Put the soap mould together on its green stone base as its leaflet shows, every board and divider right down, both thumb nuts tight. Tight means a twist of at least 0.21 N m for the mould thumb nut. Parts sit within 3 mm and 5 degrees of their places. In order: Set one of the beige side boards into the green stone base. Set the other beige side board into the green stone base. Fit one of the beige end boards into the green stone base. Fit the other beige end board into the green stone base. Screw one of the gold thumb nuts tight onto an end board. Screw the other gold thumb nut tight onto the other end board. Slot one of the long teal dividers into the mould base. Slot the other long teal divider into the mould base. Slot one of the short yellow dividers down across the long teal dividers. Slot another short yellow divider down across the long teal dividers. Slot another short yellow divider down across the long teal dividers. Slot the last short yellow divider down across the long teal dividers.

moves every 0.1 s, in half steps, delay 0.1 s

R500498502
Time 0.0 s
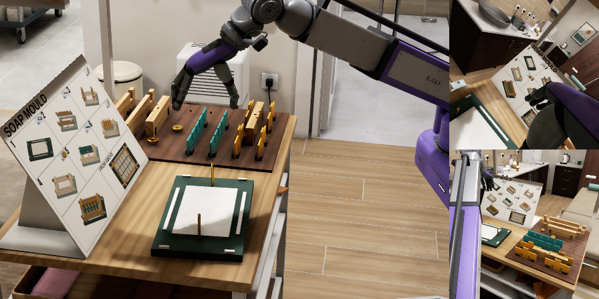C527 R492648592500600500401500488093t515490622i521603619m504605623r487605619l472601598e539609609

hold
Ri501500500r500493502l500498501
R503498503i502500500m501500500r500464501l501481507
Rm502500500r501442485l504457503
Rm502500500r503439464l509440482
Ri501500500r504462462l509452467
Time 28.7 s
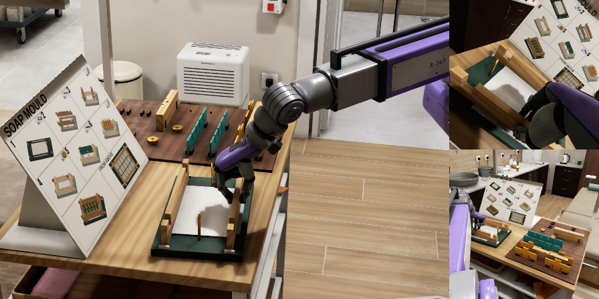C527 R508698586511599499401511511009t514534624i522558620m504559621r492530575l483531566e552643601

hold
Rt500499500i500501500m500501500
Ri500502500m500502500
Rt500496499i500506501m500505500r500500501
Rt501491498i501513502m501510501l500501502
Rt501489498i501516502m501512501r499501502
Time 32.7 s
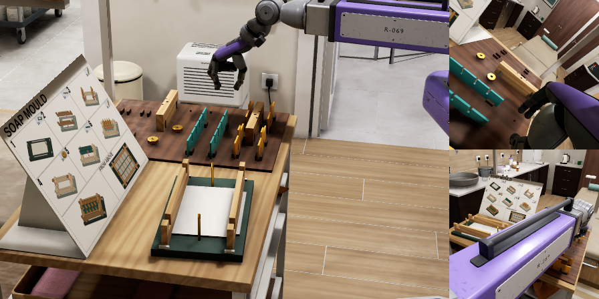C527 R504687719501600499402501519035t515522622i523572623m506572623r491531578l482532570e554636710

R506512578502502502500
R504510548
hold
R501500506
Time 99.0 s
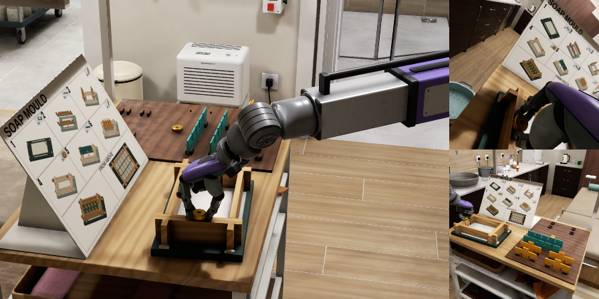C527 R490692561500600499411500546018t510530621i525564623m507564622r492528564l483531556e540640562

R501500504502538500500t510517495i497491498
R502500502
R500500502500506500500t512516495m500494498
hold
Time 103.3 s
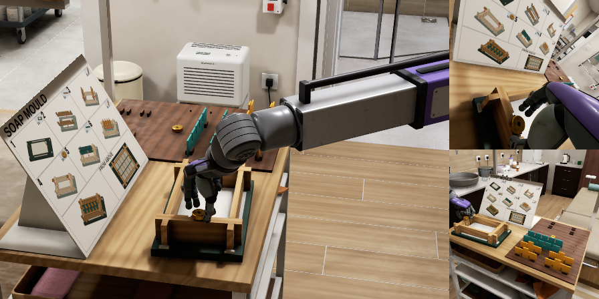C527 R490689562500600501449499586042t515519622i524576623m507576623r492531579l482532570e530638550

R491468582
R487474611498498500500
R484480628
R484486634500498500500
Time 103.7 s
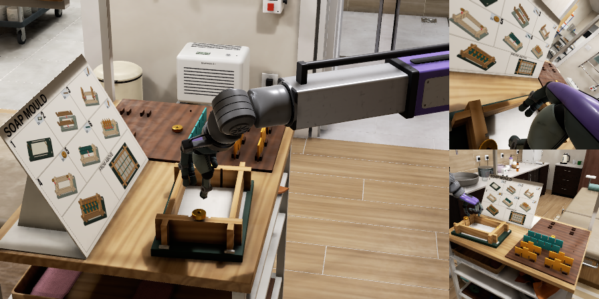C527 R487684580500600500448500586042t515519622i524576623m507576623r492531579l482532570e529633567

R484490636
R484494636502498502500
R484494636
R484494636500498502500
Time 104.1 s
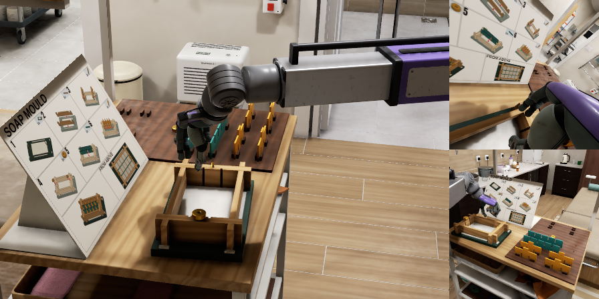C527 R484683605500600500447500585042t515519622i524576623m507576623r492531579l482532570e526632588

R484496634500498500500
R484498636
R484498634
R484498636500498502500
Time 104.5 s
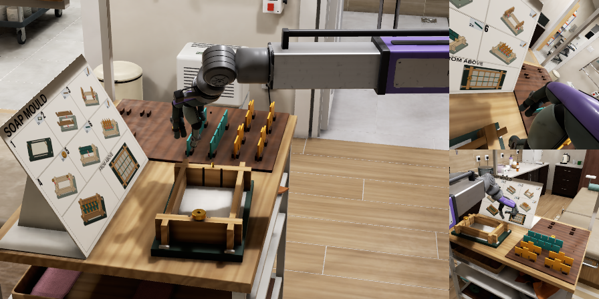C527 R480682631500600500446501584042t515519622i524576623m507576623r492531579l482532570e523632610

R484500634
R484502634
R484504634502498500500
R484504634
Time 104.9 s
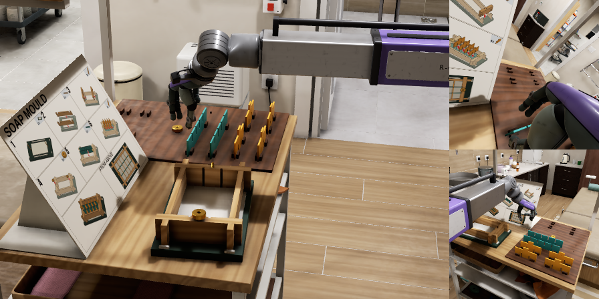C527 R476683659500600500445501583042t515519622i524576623m507576623r492531579l482532570e520633632

R486508634
R485512630500500502500
R486518617
R490522598500498502500
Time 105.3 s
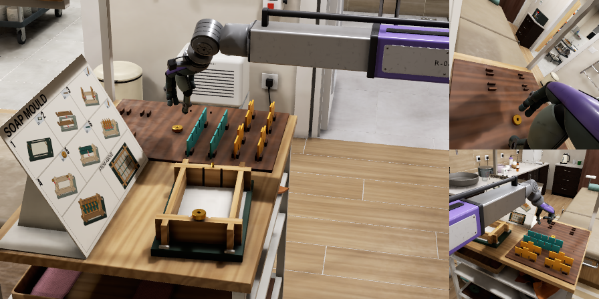C527 R472686683500600499445501583042t515519622i524576623m507576623r492531579l482532570e516635653

R494526569
R498526539
R499522515
hold
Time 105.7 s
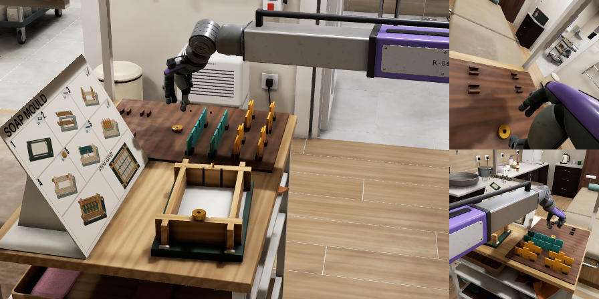C527 R472691690500600499444500583042t515519622i524576623m507576623r492531579l482532570e515639662

hold
hold
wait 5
R502516498
R503536497
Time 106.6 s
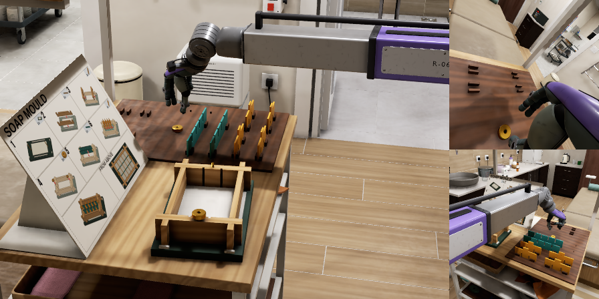C527 R471691690500600500444500583042t515519622i524576623m507576623r492531579l482532570e514640662

R503558497
R502566500
R502558500
R502540500
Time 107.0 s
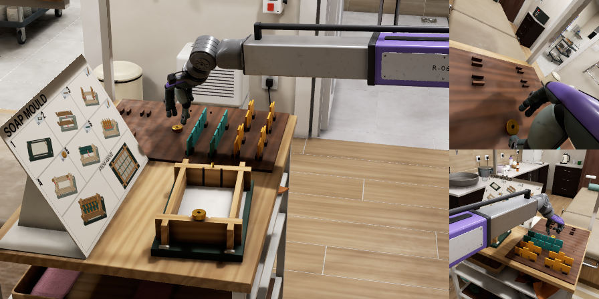C527 R472702690500600500444500583042t515519622i524576623m507576623r492531579l482532570e514650662

R502518500
R502506500
hold
hold
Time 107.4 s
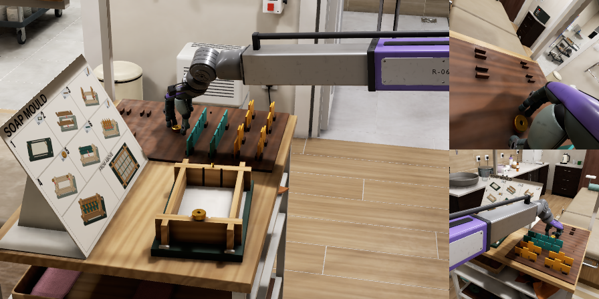C527 R472706690500600500444500583042t515519622i524576623m507576623r492531579l482532570e514653661

Rt501506500i498497500m498496500
Rt501508501i499497501m498497501
Rt501508500i499497500
Rt501508500i500497500m498497501
Ri500497500
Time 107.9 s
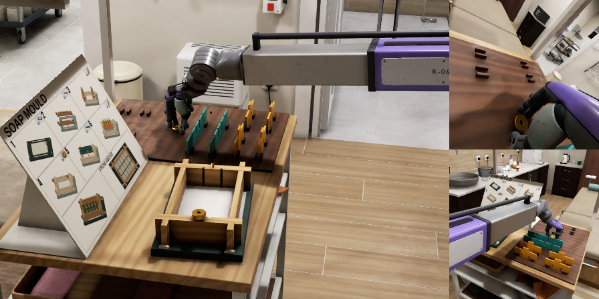C527 R472706690500600500444500583031t516527622i523573623m505573624r492531579l482532570e514653661

Ri500497500m499497500
Rt500503500i500497500m500497501
Ri500497500m500497500
Rt500504499m500496500
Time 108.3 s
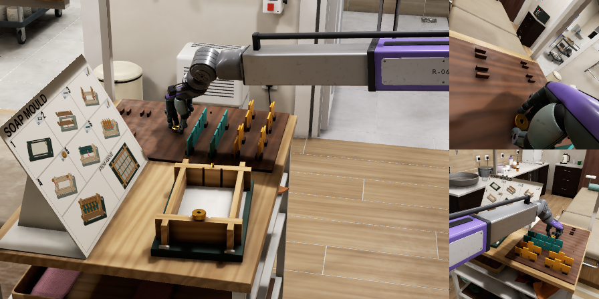C527 R472706690500600500444500583023t517531622i523569623m503568625r492531579l482532570e514653661

Rt499504499i499497500m500495499
hold
Rt499503499m501495499
Rt499502499i499495499
R502490500
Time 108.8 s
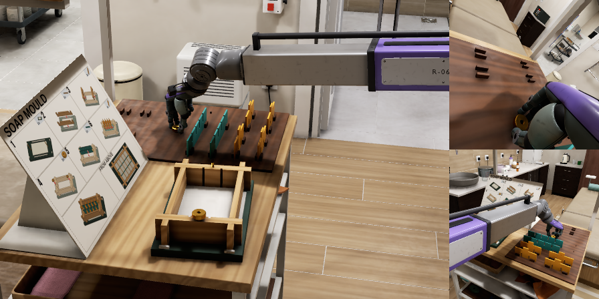C527 R472706690500600500444500583022t516530622i522568623m504566625r492531579l482532570e514653661

R502476500t499503499m500496499
R503450497502498500500
R506426489502492500500
R510410469500474500500
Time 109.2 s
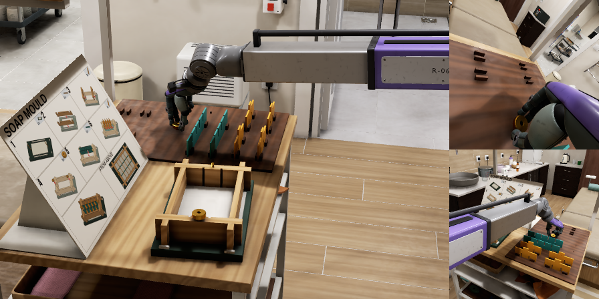C527 R472701689500600500443500582022t515529622i521566623m503565624r492531579l482532570e515646661

R518412443500452500500
R526426423500434500500
R530446412500426500500
R530464412498426500500
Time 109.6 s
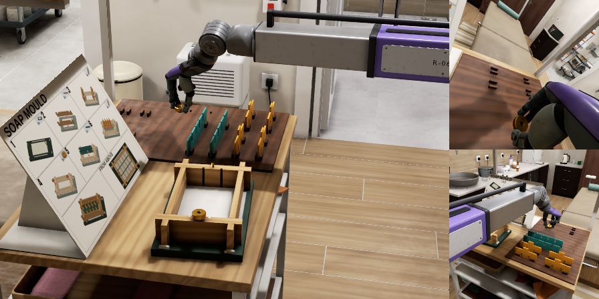C527 R476685676500600501417500555022t515528622i521566623m503565624r492531579l482532570e525634656

R530476412498424500500
R530484412498424500500
R530490410500424500500
R530494410498424500500
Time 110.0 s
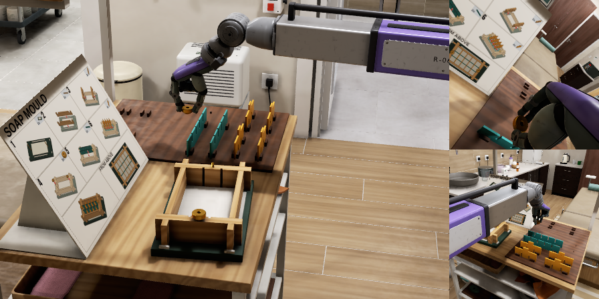C527 R481682662500600501401500516022t515528622i521566623m503565624r492531579l482532570e534631653

R530498410498424500500
R530500410498424498500
R530500410498422498500
R528500412498424498500
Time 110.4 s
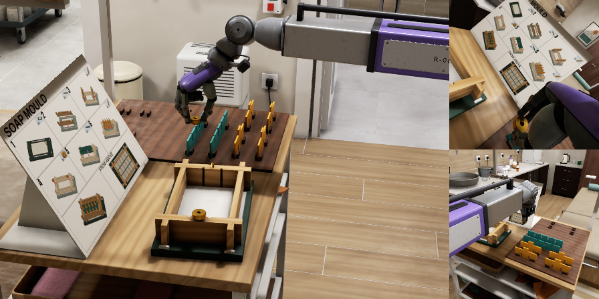C527 R486681645500600501406500467022t515528622i521566623m503565624r492531579l482532570e535631650

R528500412498424498500
R528502410498424498500
R530504410498424498500
R528508418498430498500
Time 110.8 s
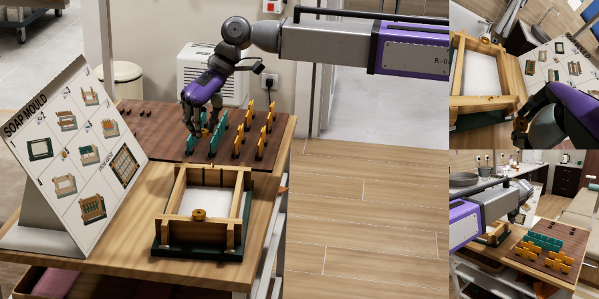C527 R491682628500600501433501426022t515528622i521566623m503565624r492531579l482532570e531632644

R524510429500440498500
R518514449500456498500
R512522469498474498500
R506520489498488498500
